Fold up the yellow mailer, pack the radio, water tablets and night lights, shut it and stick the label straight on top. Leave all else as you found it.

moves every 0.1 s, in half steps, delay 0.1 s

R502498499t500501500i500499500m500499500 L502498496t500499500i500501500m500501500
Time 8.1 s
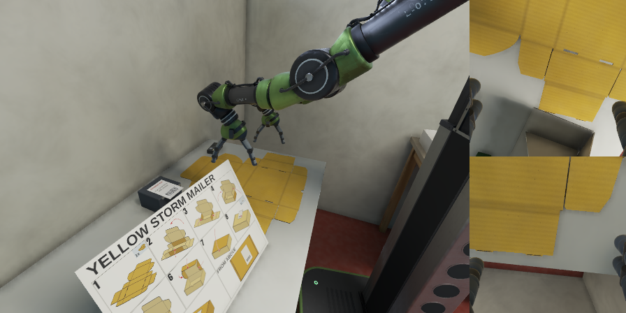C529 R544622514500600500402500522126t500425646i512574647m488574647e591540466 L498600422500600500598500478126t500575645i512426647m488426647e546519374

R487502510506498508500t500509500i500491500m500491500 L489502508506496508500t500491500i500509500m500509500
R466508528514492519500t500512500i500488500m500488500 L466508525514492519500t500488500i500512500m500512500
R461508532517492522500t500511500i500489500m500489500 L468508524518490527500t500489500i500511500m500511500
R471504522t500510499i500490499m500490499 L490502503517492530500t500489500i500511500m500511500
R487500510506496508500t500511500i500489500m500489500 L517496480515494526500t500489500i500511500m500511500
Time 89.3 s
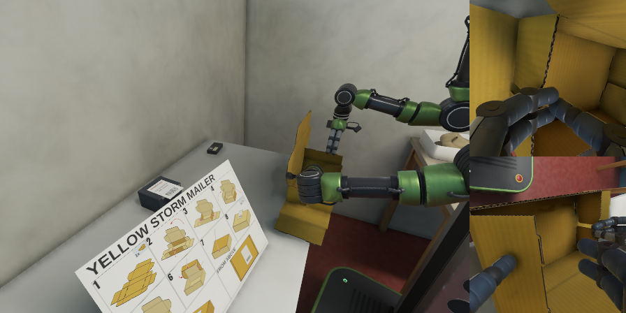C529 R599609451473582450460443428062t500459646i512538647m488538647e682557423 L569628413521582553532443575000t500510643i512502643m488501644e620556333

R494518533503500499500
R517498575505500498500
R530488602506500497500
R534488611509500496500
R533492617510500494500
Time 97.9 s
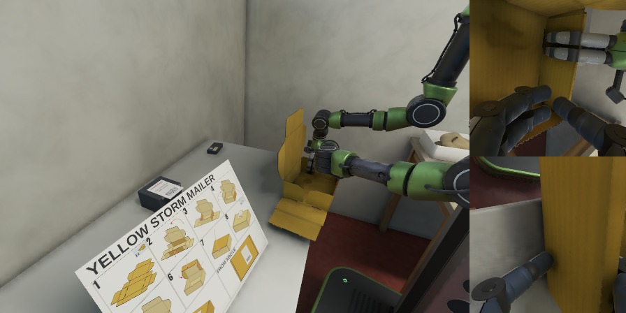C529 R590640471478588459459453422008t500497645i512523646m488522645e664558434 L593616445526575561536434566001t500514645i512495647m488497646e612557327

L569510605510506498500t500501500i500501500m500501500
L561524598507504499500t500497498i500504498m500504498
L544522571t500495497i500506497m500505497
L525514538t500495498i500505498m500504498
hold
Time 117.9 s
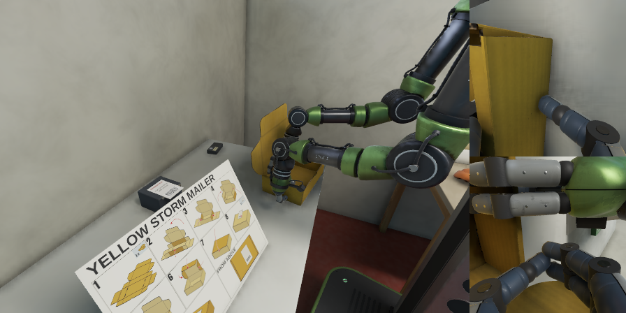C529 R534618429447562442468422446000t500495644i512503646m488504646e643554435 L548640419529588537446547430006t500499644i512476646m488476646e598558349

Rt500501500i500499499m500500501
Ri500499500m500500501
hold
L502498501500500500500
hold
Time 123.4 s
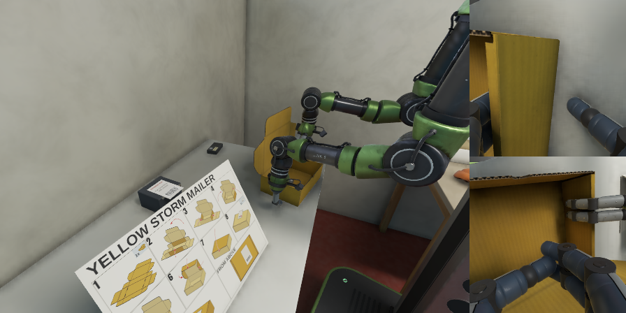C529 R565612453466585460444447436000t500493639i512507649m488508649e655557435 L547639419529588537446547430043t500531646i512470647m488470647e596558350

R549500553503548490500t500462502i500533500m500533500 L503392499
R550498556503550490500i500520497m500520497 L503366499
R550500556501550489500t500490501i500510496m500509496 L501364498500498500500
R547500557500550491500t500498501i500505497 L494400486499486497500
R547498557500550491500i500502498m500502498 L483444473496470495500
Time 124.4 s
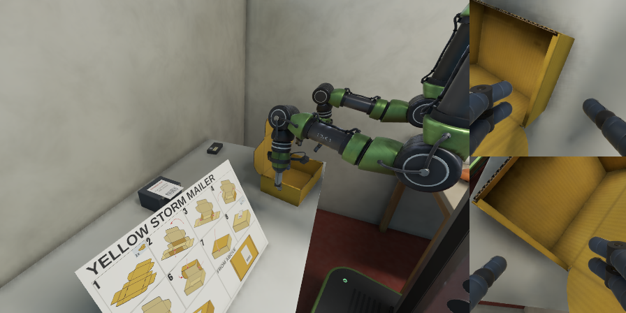C529 R584612477457589489411455487082t500450644i512549648m488549648e664558434 L541612412520589541471546416071t500545646i512457647m488457647e599558346

R547500561503550504500t500501501i500499499m500500499 L464496465497450494500
R544500562503550504500 L460496469498450495500
R541500563503550504500 L458494473501450498500
R539500564501550503500 L456494481504450500500
R539502564500550504500 L456492488507450504500
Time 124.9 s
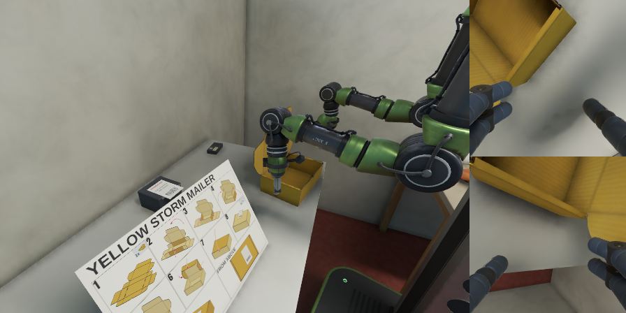C529 R592612491454588506413453518080t500451645i512548647m488548647e667558433 L533611406508589545504545411071t500545646i512457647m488457647e598558346

R537502563498550504500 L455490494507450504500
R536502564495550504500 L454490501508450502500
R534500563494550503500 L454488505509450500500
R532500563492550502500 L455490508510450498500
R532500563492550502500 L458488511511450497500
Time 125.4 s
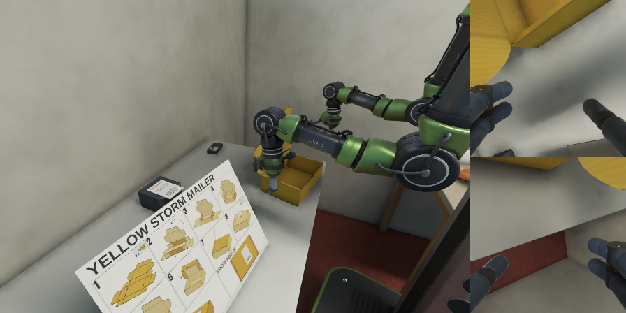C529 R599612504456588519426452548080t500451645i512548647m488548647e666558435 L523610406489586550534550420071t500545646i512457647m488457647e597558346

R532500560491550504500 L458488514512450495500
R533500561493550505500 L458488514510450494500
R533502561491550504500 L458488514509450491500
R532500560491550504500 L458488516509452491500
R531500562488548505500 L458488516508452489500
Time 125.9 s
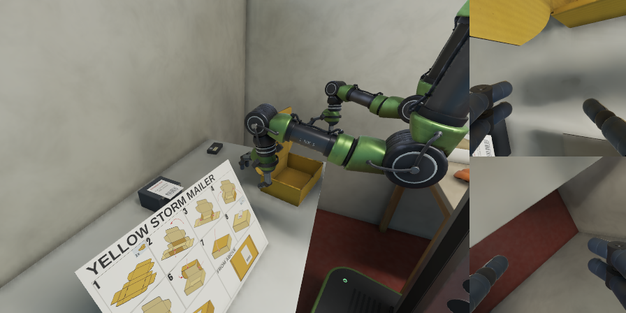C529 R606613517462588529449454573080t500451646i512548647m488548647e664558440 L514607409475583549561553441071t500545646i512457647m488457647e592558349

R532500560488548505500 L458488516508452486500
R531500562486548506500 L456486515508452486500
R532500560484548505500 L456488515507452483500
R531500562484548505500 L456488515505452482500
R532500563482546504500 L455486517503454481500
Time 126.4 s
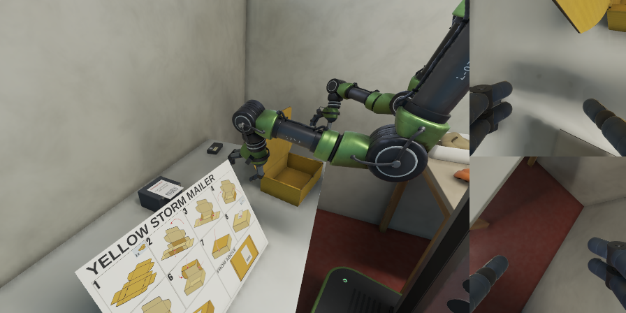C529 R612613530469590531479461590080t500451646i512548647m488548647e662556449 L504605412467584544582548468071t500545646i512457647m488457647e585556352

R532500563480546503500 L454486519501454480500
R532498563478544504500 L452486518501454480500
R531498564476544503500 L452486518502452483500
R533498565474542502500 L452486518504452488500
R534500568472542501500 L458486516506454494500
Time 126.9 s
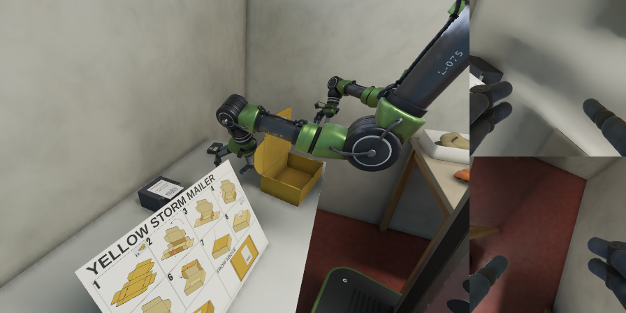C529 R618614543476594526510476597080t500451646i512548647m488548647e660552462 L494603416466588534593537498071t500545646i512457647m488457647e575553357

R536498569471542503500 L469490511506466497500
R533498565476540503500
R526498545483530502500
hold
hold
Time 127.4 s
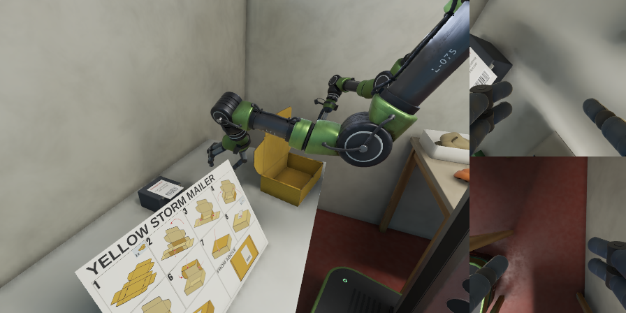C529 R624614556480597515535492593080t500451646i512548647m488548647e659543480 L489602418462588529593534516071t500545646i512457647m488457647e571551359

R503496499 L502498496500500500500
hold
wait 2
L501500498
R501500498
Re498484508 L499500497e496486503
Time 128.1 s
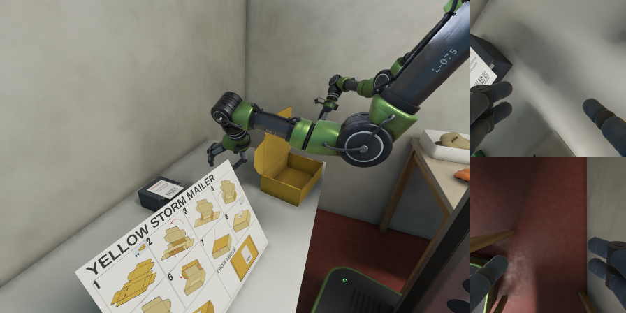C529 R625614557481597515537493593080t500451646i512548647m488548647e660543481 L489601418462588529593534516071t500545646i512457647m488457647e571551359

Re497468510 Le497474501
Re496458512 Le497466501
Re496458512 Le497466501
R502498496 L501498498
hold
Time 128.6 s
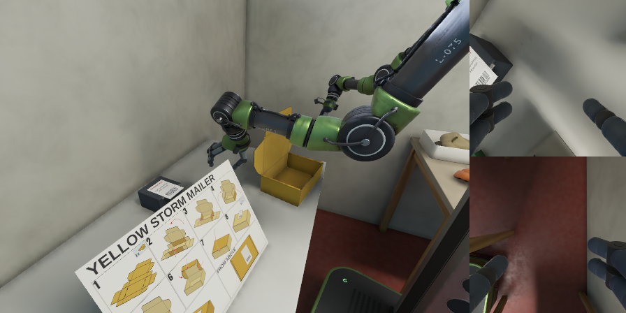C529 R625614557481597515536493593080t500451646i512548647m488548647e659537482 L489601418462588529592534516071t500545646i512457647m488457647e571547359

L501498498
hold
hold
B502501501
B509505506
B520512513
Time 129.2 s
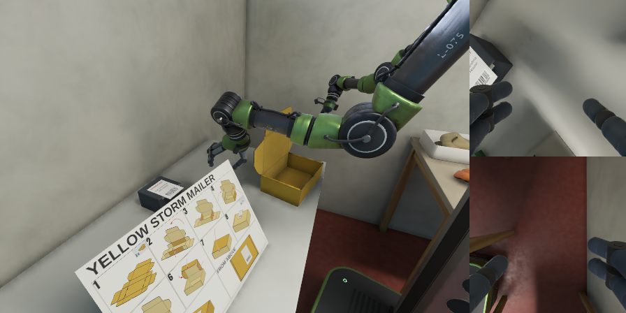C529 R624614557481597515536493593080t500451646i512548647m488548647e659536483 L489601418462588529592535516071t500545646i512457647m488457647e571546359

B531519520
B539524525
B544527528
B545528529
B542526527
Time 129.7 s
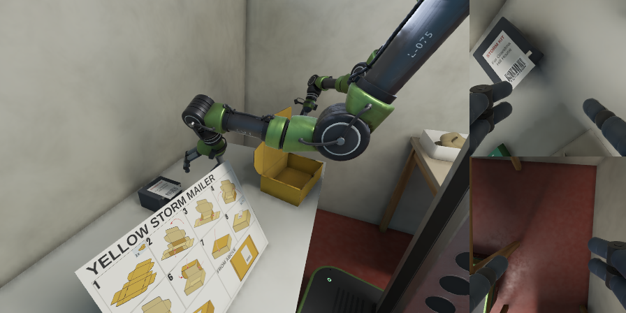C529 R590614556480597513529493595080t500451646i512548647m488548647e631536485 L466602407460588526591534523071t500545646i512457647m488457647e552545354

B536522523
B527516518
B516509511
B507503506
B508501513
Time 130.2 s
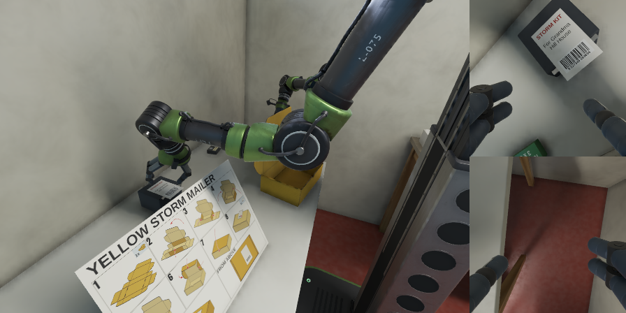C529 R556614552479597512522493597080t500451646i512548647m488548647e602536484 L443602394459588523589534530071t500545646i512457647m488457647e535546348

B517502529
R494500501 B528504545
B536505557
B540506565
B541506567
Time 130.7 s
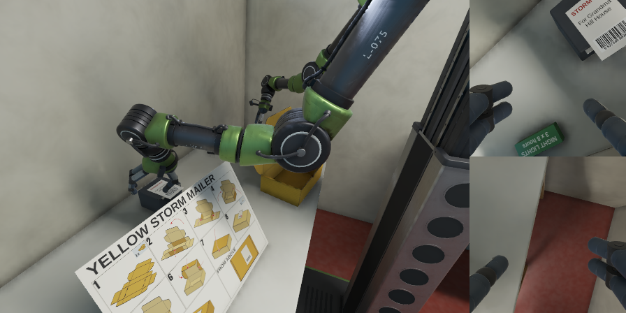C529 R525614548477597509509493599080t500451646i512548647m488548647e578536486 L434601376455588517584535541071t500545646i512457647m488457647e527545343

B539506563
B533505555
B525504542
B515502526
hold
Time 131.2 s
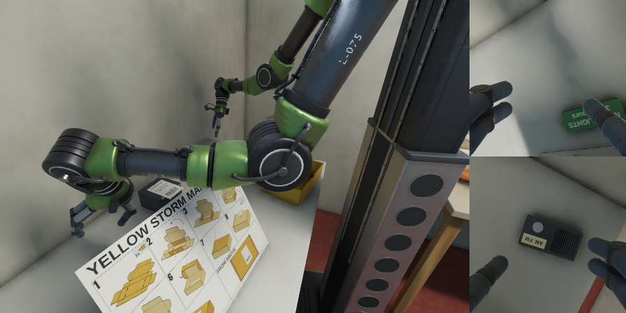C529 R470614530476597504487493599080t500451646i512548647m488548647e537536481 L418602343453588508574534558071t500545646i512457647m488457647e519546331

hold
hold
hold
hold
hold
